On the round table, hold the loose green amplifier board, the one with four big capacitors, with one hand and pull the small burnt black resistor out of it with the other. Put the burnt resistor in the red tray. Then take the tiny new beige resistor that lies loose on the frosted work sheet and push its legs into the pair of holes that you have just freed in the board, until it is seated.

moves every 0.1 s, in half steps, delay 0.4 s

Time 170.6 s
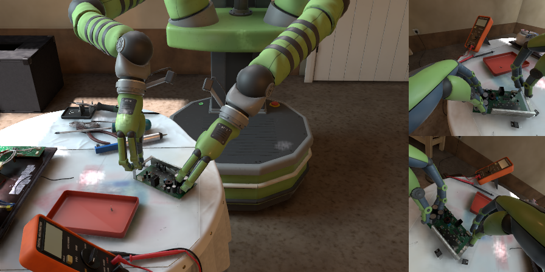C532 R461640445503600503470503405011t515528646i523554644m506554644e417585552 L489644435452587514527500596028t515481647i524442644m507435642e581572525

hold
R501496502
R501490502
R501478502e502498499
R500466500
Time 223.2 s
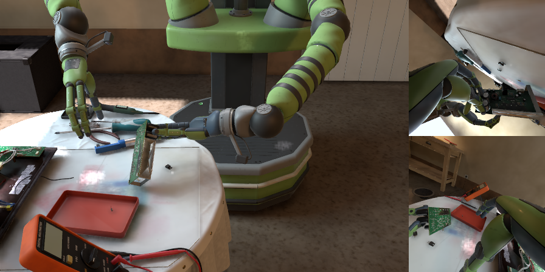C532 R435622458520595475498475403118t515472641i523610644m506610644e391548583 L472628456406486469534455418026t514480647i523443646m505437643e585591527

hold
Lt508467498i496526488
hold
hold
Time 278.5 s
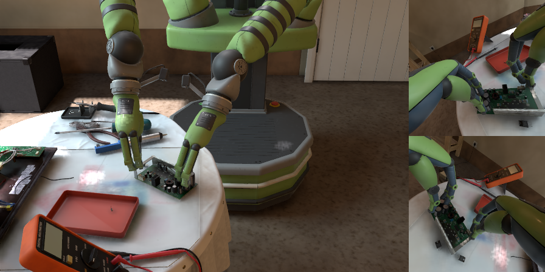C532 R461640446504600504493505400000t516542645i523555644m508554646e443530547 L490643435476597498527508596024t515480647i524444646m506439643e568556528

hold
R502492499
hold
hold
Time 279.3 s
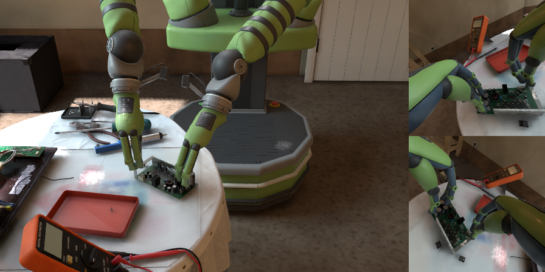C532 R461639446504600505494505400000t516542645i523555644m508555646e443529547 L490643435476597498527508596024t515481647i524444646m506439643e568556528

R508500484
R508500484t500494500
R508498484502500499500
R507498482
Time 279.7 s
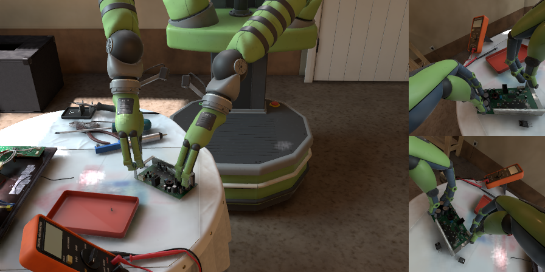C532 R462640444505600506494506400018t515525647i523558644m506558644e442532546 L490643435476597498527509596024t515481647i524444646m506439643e568556528

R508500484503500498500
R507502485
R504506489
R502512493
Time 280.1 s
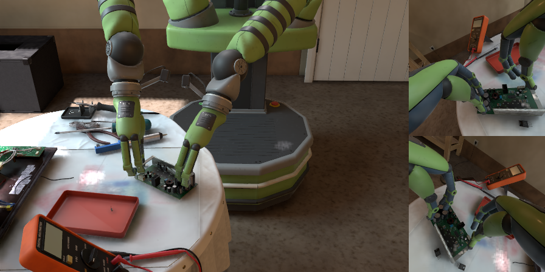C532 R463640441505600507493507400025t515522647i524561644m506561644e442535544 L490643435476597498527509596024t515481647i524444646m506439643e568556528

R502514496
R502514499
R501514502
R501510502
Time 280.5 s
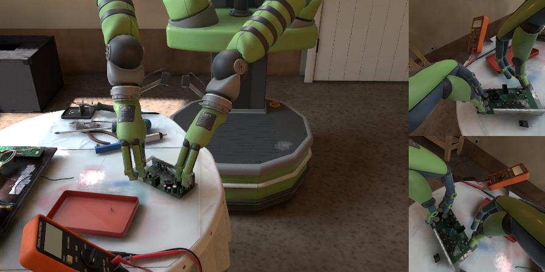C532 R464641439506599508494509401025t515522647i524561644m506561644e442539543 L490643435476597498527509596024t515481647i524444646m506439643e568556528

R501508502
hold
hold
hold
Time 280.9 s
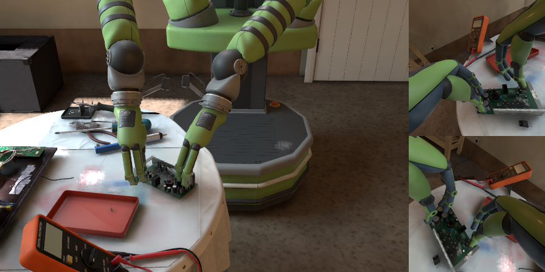C532 R464644439506599508494509401025t515522647i524561644m506561644e443540542 L490643435476597498527508596024t515481647i524444646m506439643e568556528

R501480502
R497464502
R476454508498502501500
R455458516497502502500
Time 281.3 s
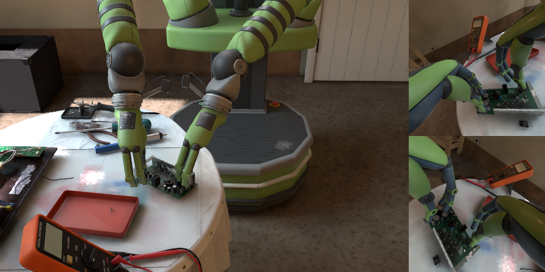C532 R464644439506599508494509401025t515522647i524561644m506561644e443541542 L490643435476597498527508596024t515481647i524444646m506439643e568556528

R432466523495504504500
R423472524495504504500
R417478526495504504500
R415480526496504505500
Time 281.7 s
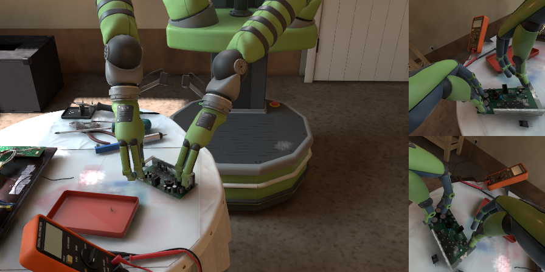C532 R460639439506600507493508401025t515521647i524561644m506561644e441537544 L490643435476597498527508596024t515481647i524444646m506439643e568556528

R417480526495502506500 L501496504
R421480524494502505500e460486530 L500486503499500498500
R428482523495504504500e463488527 L495478504495502494500
R434486521495504504500e468492524 L492468503491504492500
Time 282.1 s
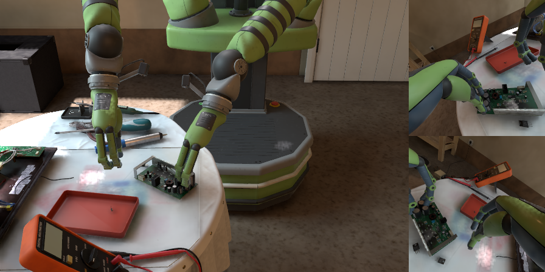C532 R447635443504600504491505401025t515521647i524561644m506561644e435531549 L490643435476597498527509596024t515481647i524444646m506439643e568556528

R449486518 L488466504488506487500
R459490515497502502500 L488468504487508485500
R476492508 L484472505485508483500
R486494505 L485472503484508482500
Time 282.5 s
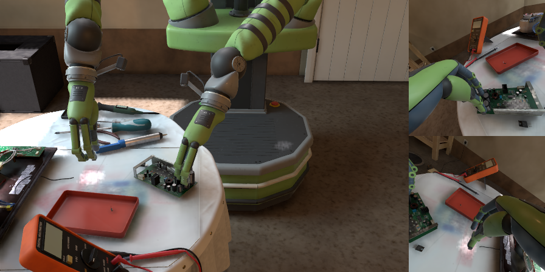C532 R434632447501600501489501401025t515521647i524561644m506561644e429528554 L489640435479598496528510596024t515481647i524444646m506439643e567554529

L484472505484508482500
L484472505485508483500
L484474505485508483500
L484476505485508483500
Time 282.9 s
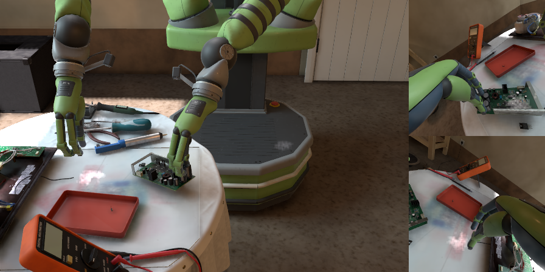C532 R428631448500600500488500401025t515521647i524561644m506561644e426527557 L487636435488599489533514593024t515481647i524444646m506439643e562549532

L479478505484510485500
L481480504484512485500
L478480504485514486500
L476482505485514486500
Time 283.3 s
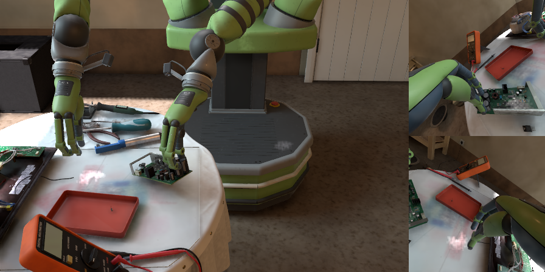C532 R428631448500600500488500401025t515521647i524561644m506561644e426527557 L484631434498598480540519590024t515481647i524444646m506439643e557546534

L475484503484514489500e480504507
L475486503484516489500
L475486503484516489500
L475484503484516489500
